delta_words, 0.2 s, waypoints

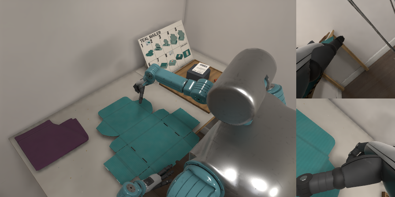R -30 930 1044, 9 99 -12, -59 15 80, 95, tips 82 -27 93, 23 80 105, 5 84 111. L 49 1060 547, 26 94 24, -68 35 -65, 30, tips 56 -104 75, 27 -140 101, 5 -158 97. Base. Camera 1818, 0 67 74, 100 0 0

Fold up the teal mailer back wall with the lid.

R right 1 down 2 near 1 tipaway 0 open 1t480496512i500501500m500500500 L down 17 tipnear 1 close 2t500500500i500498497m500505506 B500500500
